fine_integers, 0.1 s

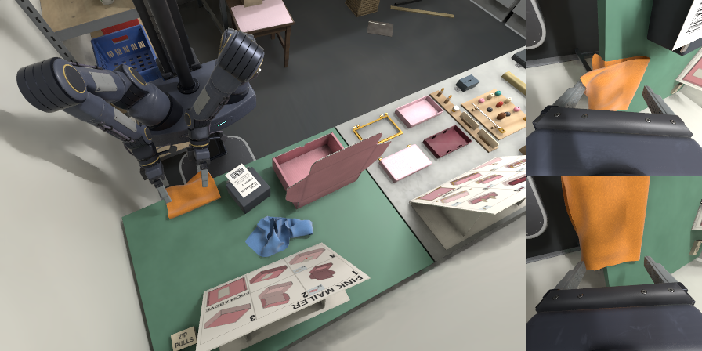R 338 -229 862, 52 -2 -86, 86 1 52, 108. L 339 -90 863, 49 -30 -82, 86 1 51, 108. Base. Camera 855 -50 1754, -42 17 -89, 42 90 -3
33797,-22907,86246,19013,19108,5096,10846,33891,-9027,86339,18672,17273,2140,10760,0,0,0

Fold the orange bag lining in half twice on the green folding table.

32836,-22844,85005,19199,19286,4940,10846,32958,-9043,85094,18778,17452,1915,10760,3,1,1
